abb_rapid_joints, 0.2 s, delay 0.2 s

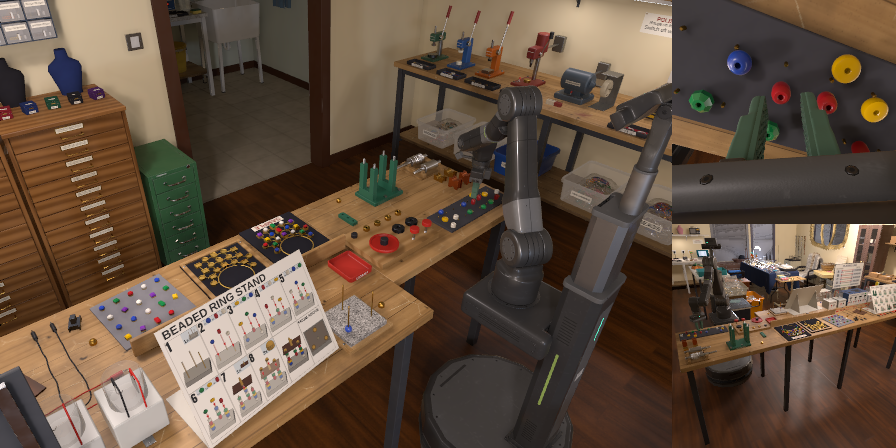R joints 30 35 90 0 55 -54, 437 -289 59, 0 0 -100, 40 -91 0, 26. Torso joints 407. Base. Camera -469 1263 1065, 61 -55 -56, -66 -75 1
MoveAbsJ [29.7,34.5,90.3,0.2,55.3,-53.6], vmax, fine, tool0;
g_MoveTo 26.0;
Set_torso [406.8];
Set_base [0.0,0.0,0.0];

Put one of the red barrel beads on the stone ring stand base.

MoveAbsJ [29.4,34.4,90.8,0.0,54.7,-53.3], vmax, fine, tool0;
